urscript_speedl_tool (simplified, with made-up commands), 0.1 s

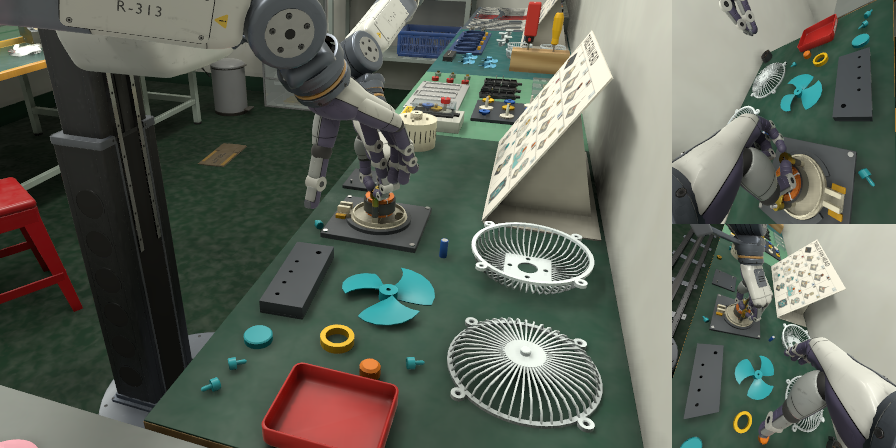R 18 266 586, 0 100 -1, 74 0 67, 96, tips 15 -12 123, 21 106 124, 4 106 125, -13 107 122, -28 104 102. L 66 389 810, 3 100 2, -42 0 91, 4, tips 17 -32 107, 20 -60 108, 7 -44 74, -10 -41 65, -21 -39 59. Base. Camera 459, 0 48 88, 100 0 0

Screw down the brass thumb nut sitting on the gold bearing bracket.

right: speedl(in_tool([0.000, 0.000, 0.000, 0.00, 0.00, 0.00]), a=5)
right: rq_move(0)
right: set_thumb([0.000, 0.000, 0.000])
right: set_index([0.000, 0.000, 0.000])
right: set_middle([0.000, 0.000, 0.000])
right: set_ring([0.000, 0.000, 0.000])
right: set_little([0.000, 0.000, 0.000])
left: speedl(in_tool([0.000, 0.000, 0.000, 0.00, 0.00, 0.00]), a=5)
left: rq_move(255)
left: set_thumb([-0.010, -0.010, -0.001])
left: set_index([0.000, 0.000, 0.000])
left: set_middle([0.000, 0.000, 0.000])
left: set_ring([0.000, 0.000, 0.000])
left: set_little([0.000, 0.000, 0.000])
set_base([0.000, 0.000, 0.00])
